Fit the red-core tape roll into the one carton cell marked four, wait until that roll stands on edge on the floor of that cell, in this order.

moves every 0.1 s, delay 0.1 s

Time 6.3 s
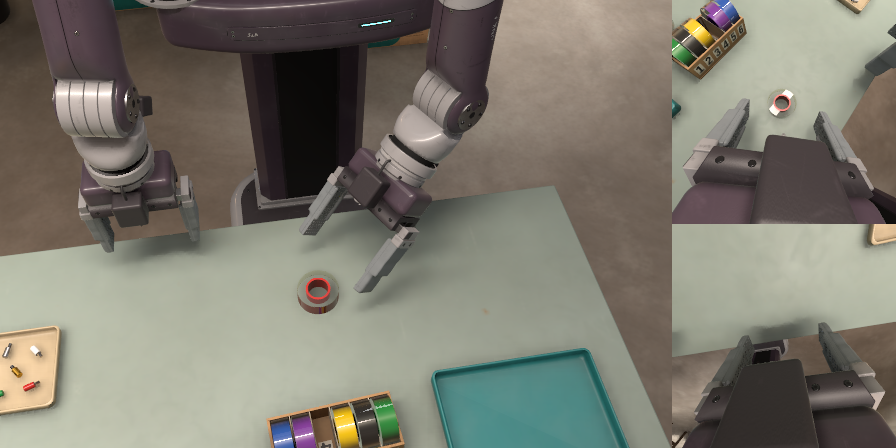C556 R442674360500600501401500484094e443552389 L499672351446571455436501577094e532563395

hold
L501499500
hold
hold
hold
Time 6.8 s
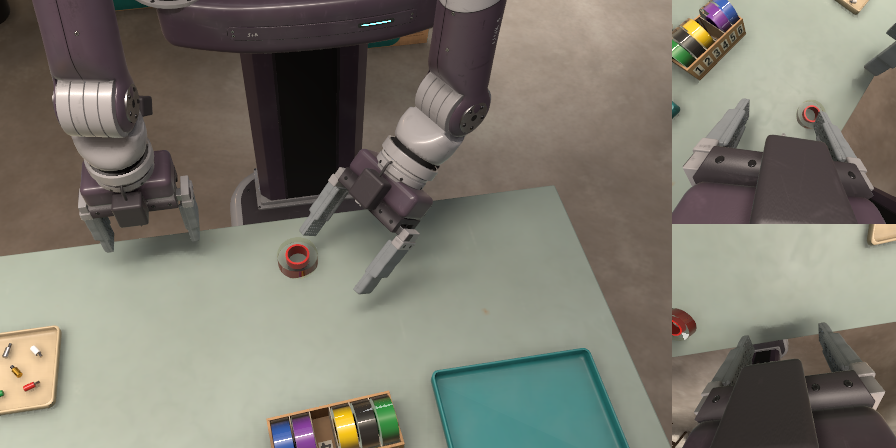C556 R442674360500600501401500484094e443552389 L499672351445571455437500577094e532563394

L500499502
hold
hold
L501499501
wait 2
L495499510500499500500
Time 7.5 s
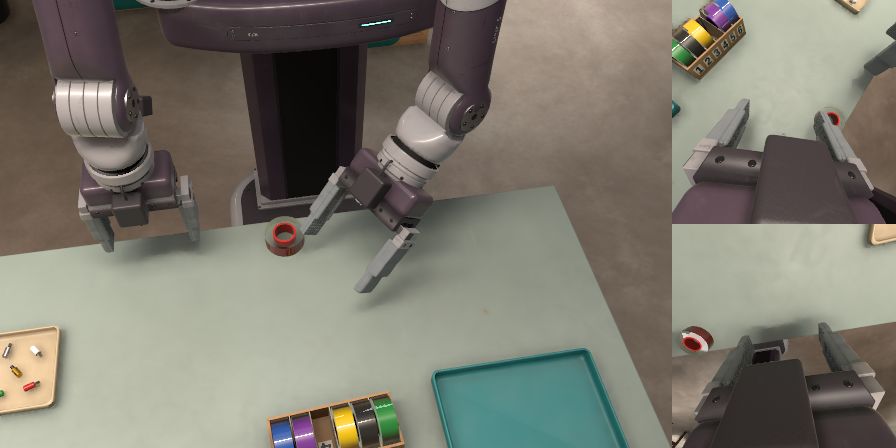C556 R442674360500600501401500484094e443552389 L499671351445571455437500577094e532563394

L490499520
Re500500501 L485500528e485497504
L482500532
L481500534
L482500533
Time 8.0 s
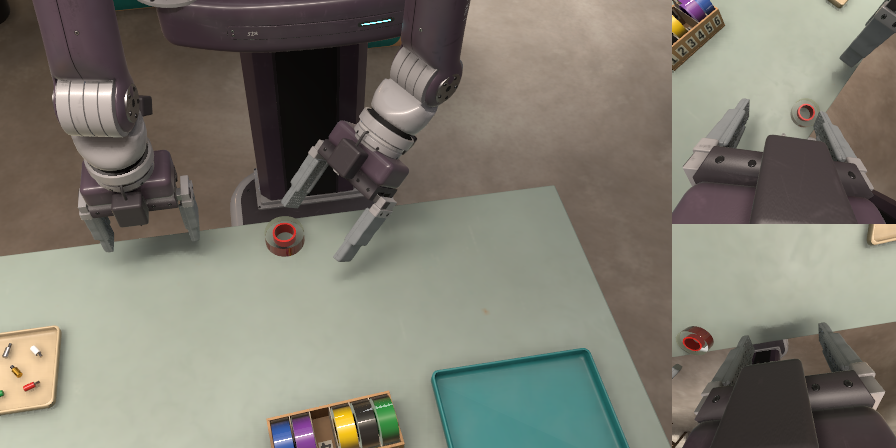C556 R442674360500600501401500484094e443552389 L491672365446571455436500577094e524561398

L488500523
L494500512
hold
hold
hold
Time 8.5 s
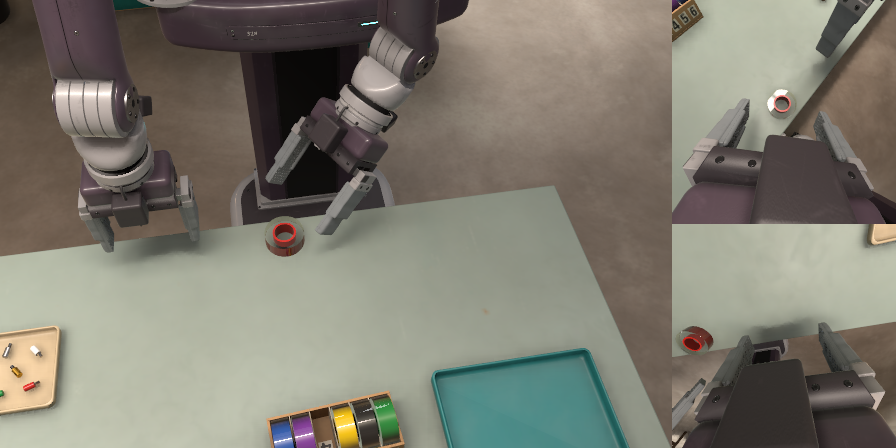C556 R442674360500600501401500484094e443552389 L487672372446571455436500577094e520562400

hold
L496506497499500501495
L492514493499500501485
L492516493
L494514495500500500490
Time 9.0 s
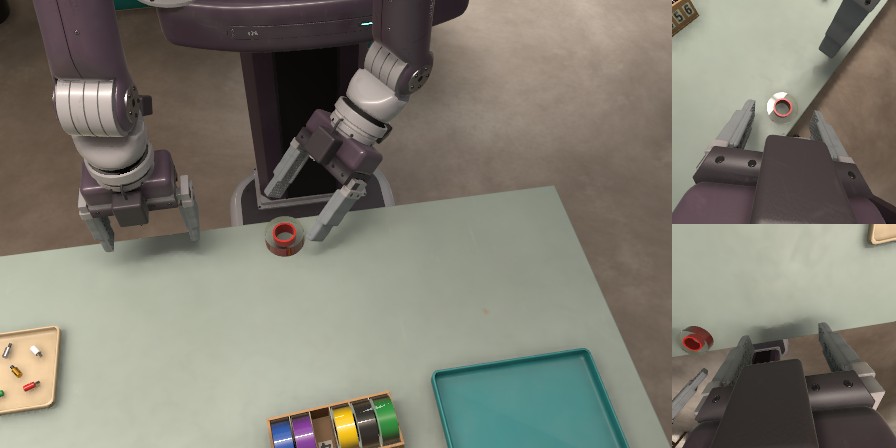C556 R442674360500600501401500484094e443552389 L485676369445570454436500577079e518565398

L496511497
L497509498500500500494
L498506498
L499504500
L500502500
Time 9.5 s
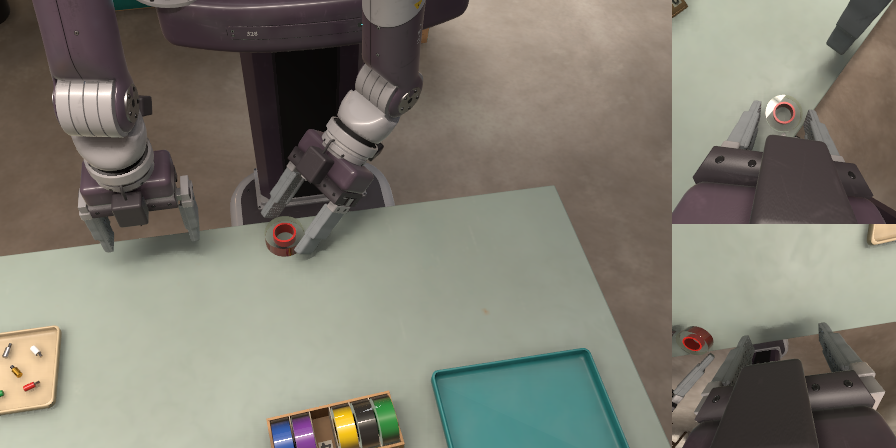C556 R442674360500600501401500484094e443552389 L483681367445570455436500577063e515571395

hold
hold
L500499501500500500460
L500499501500500500460
L501499501500500500460
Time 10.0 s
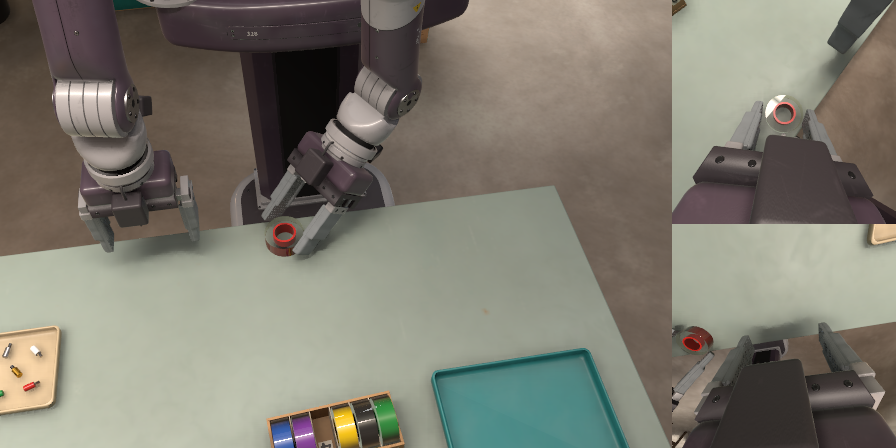C556 R442674360500600501401500484094e443552389 L483682367445570455436500577051e515572395

L501499501500500500490
L501499501500500500490
L500499501500500500490
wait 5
L501497501498503500500
L501494501497505500500
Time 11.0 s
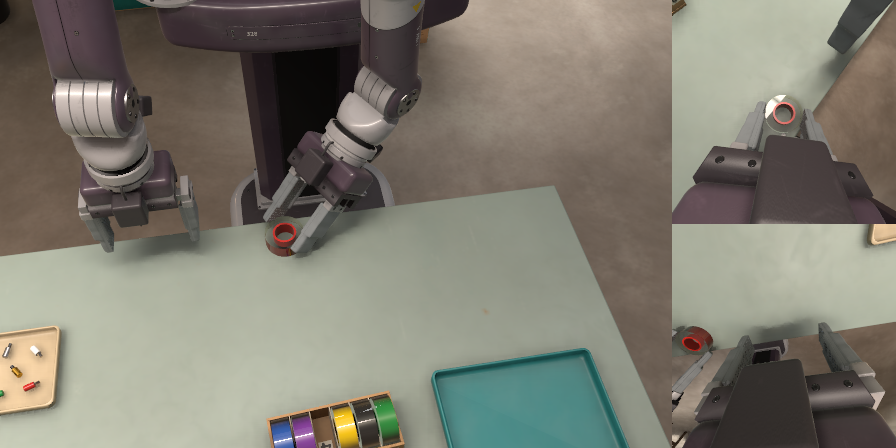C556 R442674360500600501401500484094e443552389 L483682367445570455437501578051e516572395

L501490500495507500500
L501488499493510500500
L501486497491513499500
L502484495489515498500
L503483492486517498500
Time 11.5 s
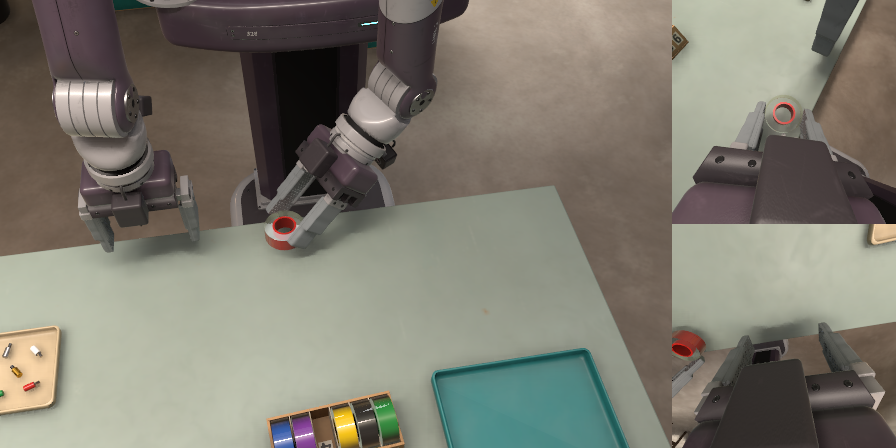C556 R442674360500600501401500484094e443552389 L483676366438566457452511587051e520569395

L503482488483519498500
L504482484481520498500
L505482482479521497500
L505484480477522496500
L505486477476522495500
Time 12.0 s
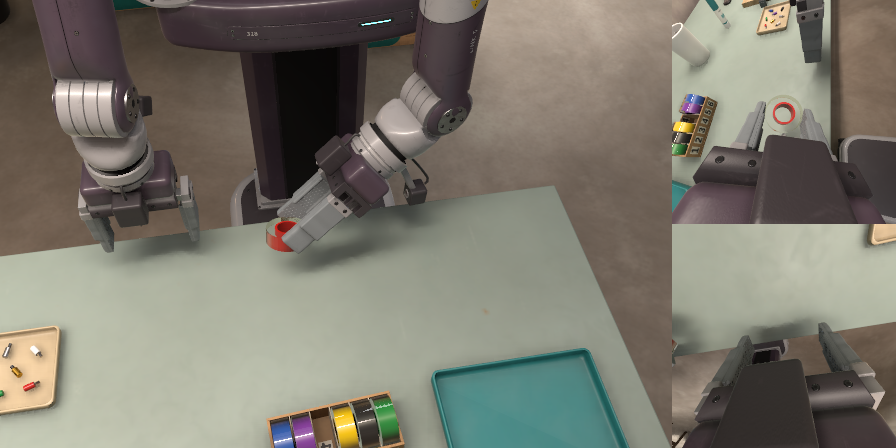C556 R442674360500600501401500484094e443552389 L485667358426556462487544589051e529567394

L505487474475522495500
L506488473474522494500
L506489472472522493500
L506491471471523492500
L507492470471523491500
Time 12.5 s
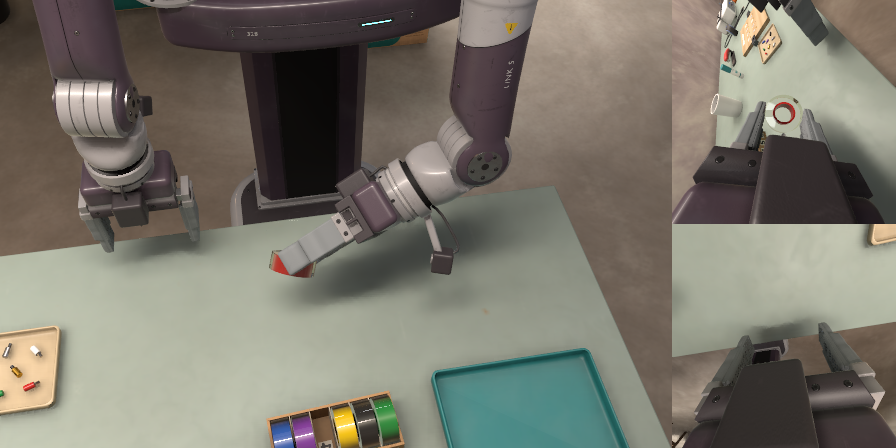C556 R442674360500600501401500484094e443552389 L487661343417548471527579554051e536570390

L506493470471523490500
L506494471471522489500
L506496472471521489500
L505497473472521488500
L505497473473521488500
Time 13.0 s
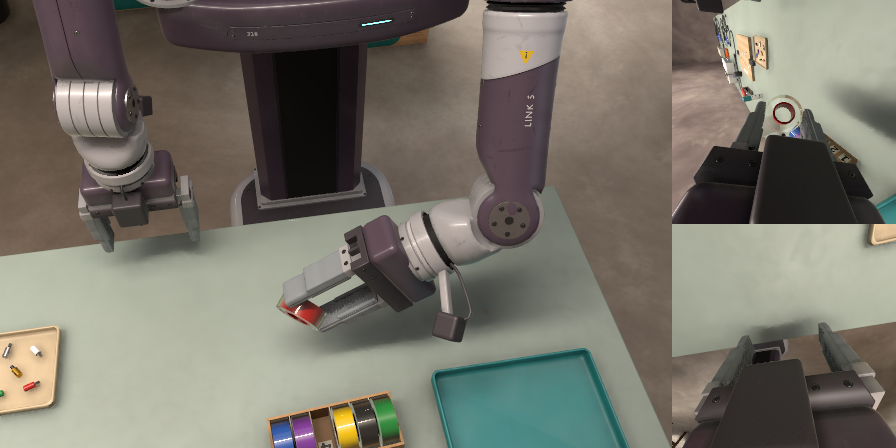C556 R442674360500600501401500484094e443552389 L491659327417552481554583490051e539576385

L505498474473521487500
L505499475474521486500
L504500476474521486500
L504500477475521486500
L504501478476520485500
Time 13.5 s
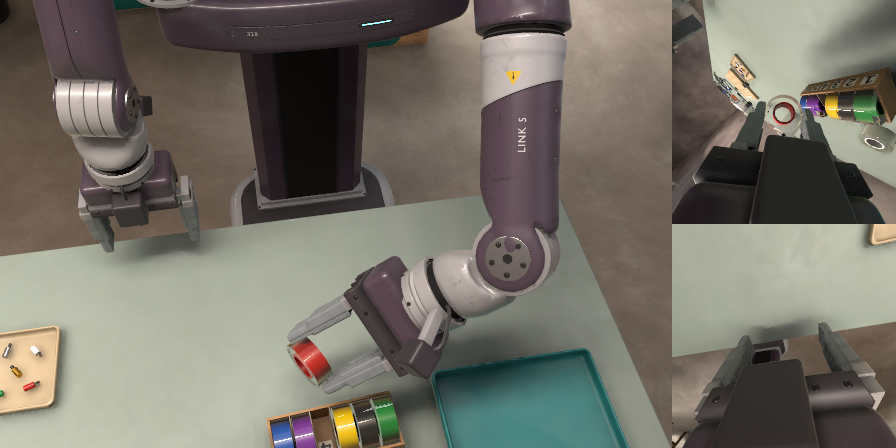C556 R442674360500600501401500484094e443552389 L493659313425564485555549432051e538584381

L504501480477519485500
L503502483479518486500
L502502486482516487500
L502502489485513489500
L502502492488511490500
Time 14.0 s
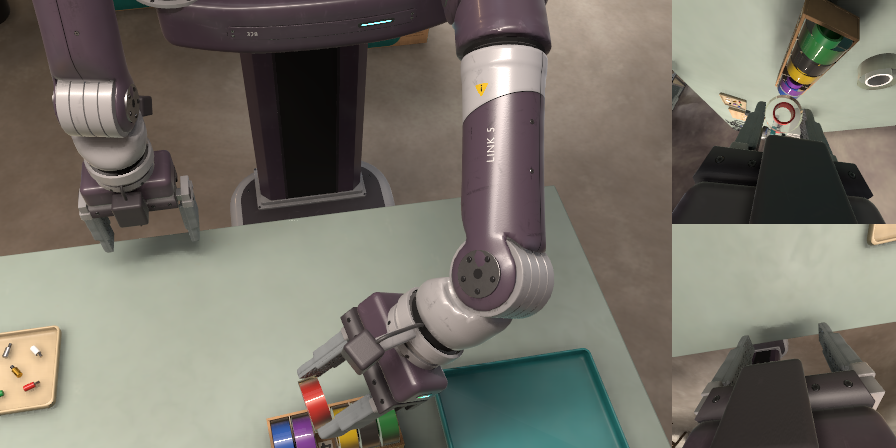C556 R442674360500600501401500484094e443552389 L495661302439577482532503405051e534592378

L501500494492508493500
L500500497495505496500
hold
L501499501
hold
hold
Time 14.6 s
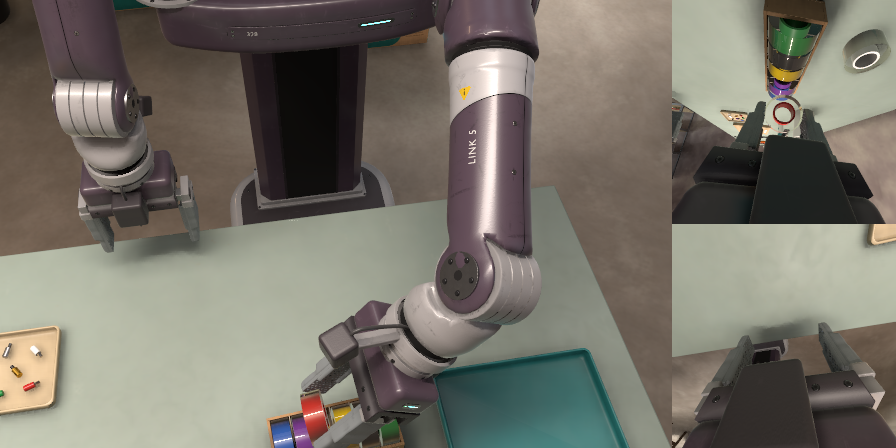C556 R442674360500600501401500484094e443552389 L495661300443580480523493403051e533594377

L502502503502499498500
L503506504503499496500
L503510504
L502512503501500499500
L502512502
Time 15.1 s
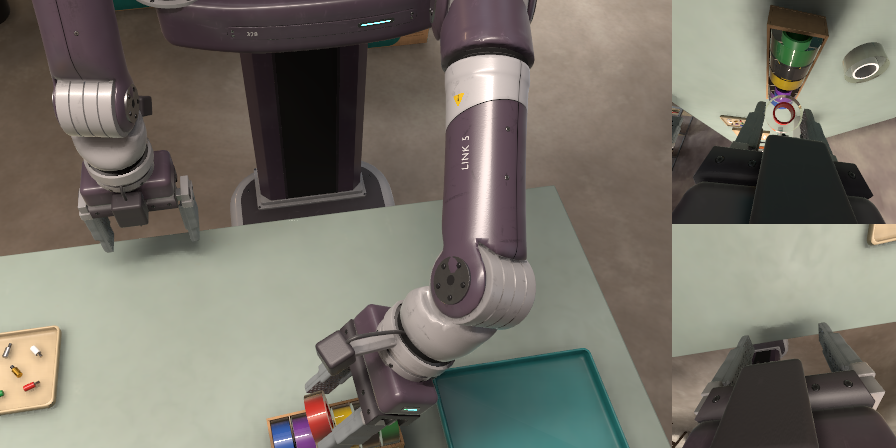C556 R442674360500600501401500484094e443552389 L496665301446582482524495403051e532596377

L502510501
L501506502
L500502502
hold
hold
L501501502
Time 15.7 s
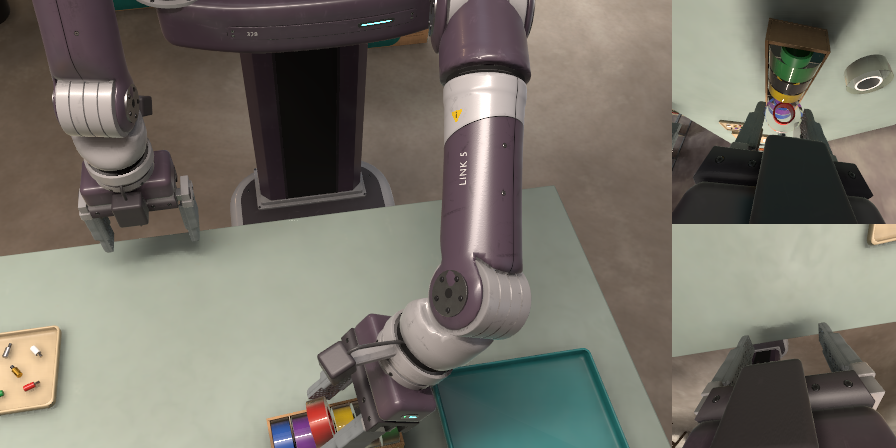C556 R442674360500600501401500484094e443552389 L496669301446582483524495403051e533599377

L500502502499500500500
L499503501
L499503501499500501500
L500503502499501504500
L501503502499501507500
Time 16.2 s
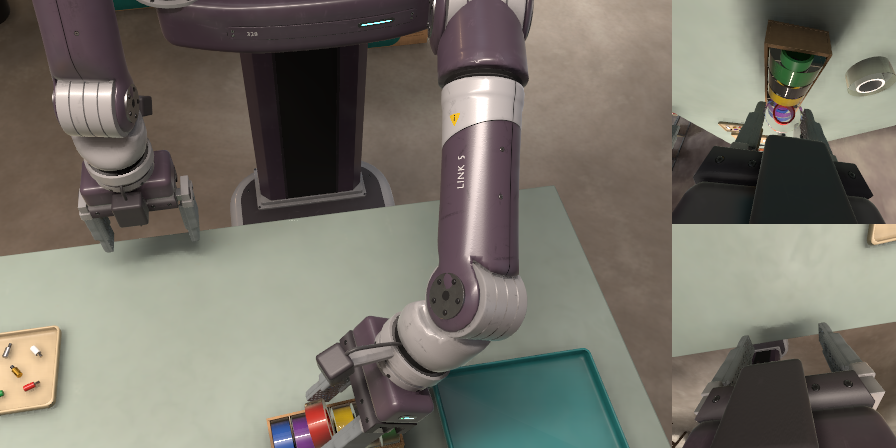C556 R442674360500600501401500484094e443552389 L496671301445582482524494403051e533600377

L503505502498501509500
L503507502498500509500
L503505502498500506500
L502503502499500503500
L501501502
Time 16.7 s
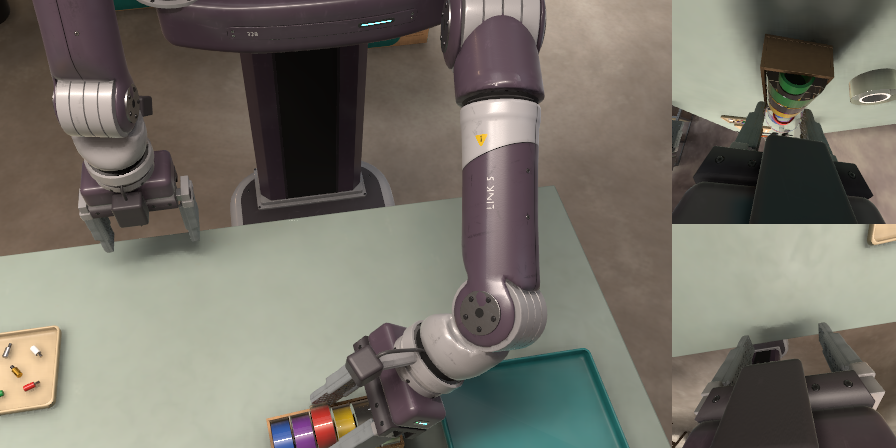C556 R442674360500600501401500484094e443552389 L497674301435574480524495403051e536604376

L500500501
hold
hold
L500500501499500500514
L500500501500500500512
